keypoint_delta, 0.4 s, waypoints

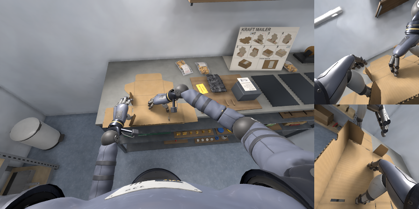R 11 665 412, -3 100 2, -97 -3 23, 96, tips 15 -11 123, 21 106 124, 4 106 126, -13 107 122, -28 104 102. L -144 589 369, 22 76 62, 6 62 -78, 83, tips 14 2 124, 21 -95 126, 4 -96 125, -12 -97 122, -28 -97 106. Base. Head -4 56. Camera 1500, 0 83 56, 100 0 0

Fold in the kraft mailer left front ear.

R499512499500496497517504492t500503501i500500500m502492502r500500500l500501500 L531502486501498503501504496t502498501i500500499m500500500r500500500l500500500 B500500500 E500500
